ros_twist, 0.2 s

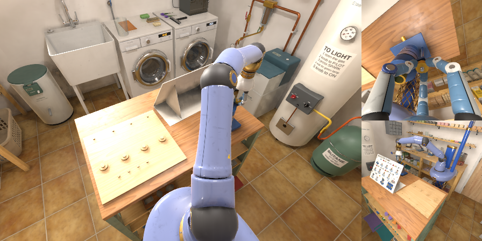R 442 -445 164, 1 1 -100, -79 -61 -1, 20, tips 0 -18 146, 18 7 145, -12 12 145. Base. Head -29 49. Camera 8 114 753, 58 -32 -75, -48 -88 0

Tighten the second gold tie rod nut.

twist: {linear: {x: 0.000, y: 0.002, z: 0.000}, angular: {x: 0.01, y: 0.00, z: -0.30}}
gripper: {position: 0.005}
thumb: {thumb_x: 0.000, thumb_y: 0.000, thumb_z: 0.000}
index: {index_x: -0.001, index_y: 0.006, index_z: -0.001}
middle: {middle_x: -0.006, middle_y: -0.011, middle_z: 0.003}
cmd_vel: {linear: {x: 0.000, y: 0.000}, angular: {z: 0.00}}
head: {pan: 0.00, tilt: 0.00}
